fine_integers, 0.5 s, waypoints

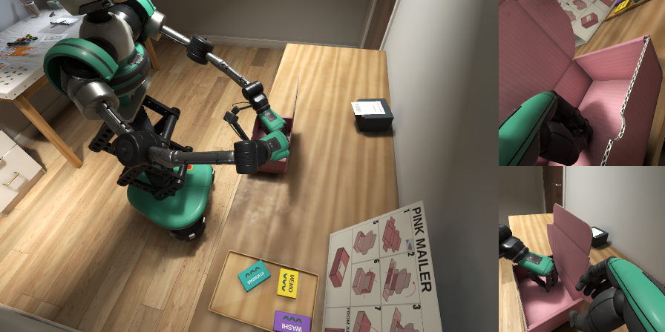R 598 -335 998, -19 49 -85, 84 54 12, 31, tips 15 24 124, 21 70 126, 4 70 125, -12 70 122, -27 72 109. L 618 -158 816, 13 -13 -98, -66 73 -18, 0, tips 13 -45 119, 23 -50 125, 3 -50 124, -13 -51 122, -27 -53 109. Base. Camera 616 -870 1591, -9 61 -79, 100 7 -6
59779,-33513,99753,-12449,-23708,-4990,3069,1461,2406,12430,2118,6954,12558,391,6996,12496,-1212,7015,12203,-2735,7214,10943,61775,-15757,81605,-11053,28472,-2575,0,1291,-4456,11919,2307,-4994,12512,279,-5015,12445,-1258,-5086,12184,-2710,-5267,10916,0,0,0

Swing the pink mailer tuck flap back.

63014,-34634,103198,-14893,-19670,-7371,3076,1476,2399,12427,2115,6960,12556,394,7003,12493,-1210,7034,12208,-2744,7229,10944,61739,-15511,80464,-11139,28552,-2358,0,1267,-4260,11989,2381,-5378,12639,304,-5049,12544,-1257,-5093,12187,-2717,-5260,10917,-1,3,3
